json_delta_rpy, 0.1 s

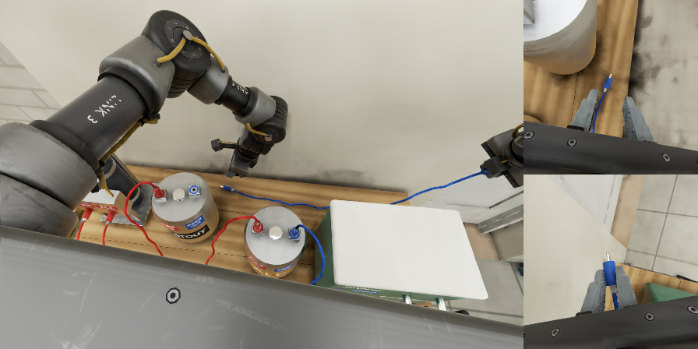R 524 -486 1099, 32 -29 -90, -86 -49 -16, 15. L 509 180 942, 6 42 -90, 100 -2 5, 36. Base. Camera 117 12 1599, 50 9 -86, 18 -98 0

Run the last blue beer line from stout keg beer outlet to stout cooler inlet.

{"right": {"grip": 0.00}, "left": {"position": {"x": 0.5, "y": 1.3, "z": -21.3}, "rotation": {"roll": 1.1, "pitch": 0.0, "yaw": -1.5}}}
